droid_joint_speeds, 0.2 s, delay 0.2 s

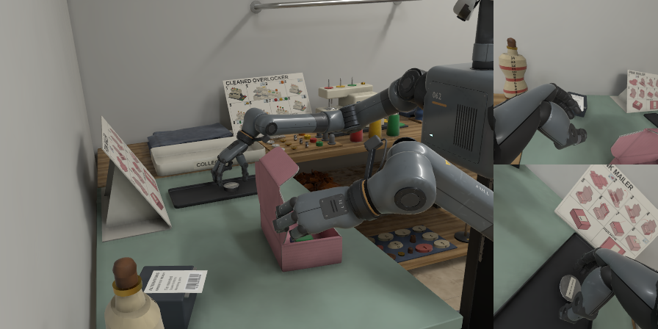R joints 20 58 -15 92 54 -60 10, 635 -426 37, 1 -1 -100, 99 12 1, 73, tips 17 2 123, 28 92 125, 6 92 125, -13 40 66. L joints 24 44 4 104 71 -67 41, 649 260 217, 11 -76 -64, -99 -10 -5, 30, tips 17 -24 124, 26 -70 125, 6 -70 125, -13 -40 66. Torso joints 548. Base. Camera 890 939 581, -21 -92 -33, -97 24 -5

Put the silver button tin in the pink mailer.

[0.01, -0.02, -0.01, -0.04, 0.00, 0.02, -0.02, 0.23, 0.000, 0.000, 0.000, 0.000, 0.000, 0.000, 0.000, 0.000, 0.000, 0.000, 0.000, 0.000, 0.01, 0.00, -0.01, -0.01, 0.00, 0.00, 0.00, 0.69, 0.000, 0.000, 0.000, 0.000, 0.000, 0.000, 0.000, 0.000, 0.000, 0.000, 0.000, 0.000, 0.000, 0.000, 0.000, 0.00]
